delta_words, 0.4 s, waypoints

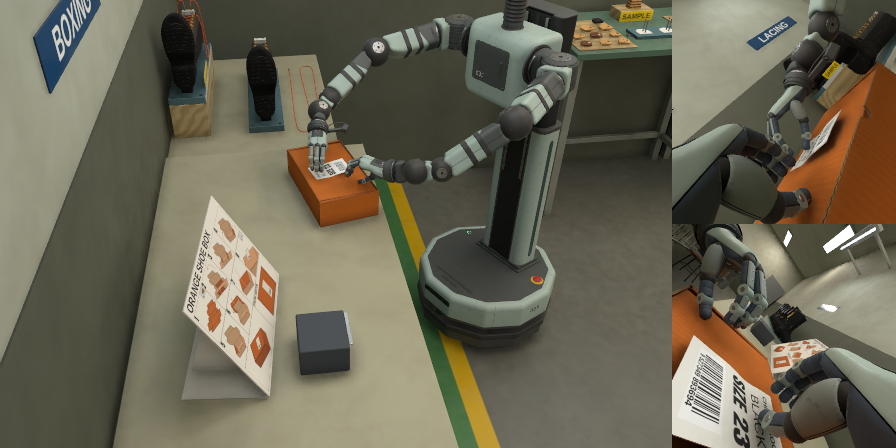R -62 1005 1683, -3 86 -51, -3 -51 -86, 18, tips 13 24 105, 18 55 106, 3 56 105, -11 56 102. L 45 1005 1632, -57 77 30, 68 64 -36, 25, tips 13 -21 104, 18 -59 106, 3 -59 105, -10 -59 103. Base. Camera 1890, -1 58 81, 100 1 0

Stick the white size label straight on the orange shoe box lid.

R down 13 away 3 tipaway 1 tipright 1 open 21t499479500i500500500m500500500r500500500 L down 9 near 1 tipaway 0 open 4t499504501i500500500m500499500r500500500 B500500500
